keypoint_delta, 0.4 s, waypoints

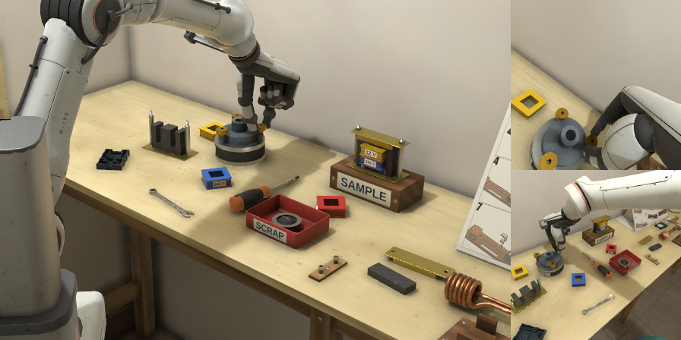R 16 711 1717, -1 100 2, 65 -1 76, 9, tips 22 45 176, 22 86 178, 10 64 89, -15 61 79, -31 60 72. Base. Camera 799, 0 43 90, 100 -1 0

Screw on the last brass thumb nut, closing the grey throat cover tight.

R499501500501500512500500486t502511497i501488497m500500500r500500500l501500500 B500500500
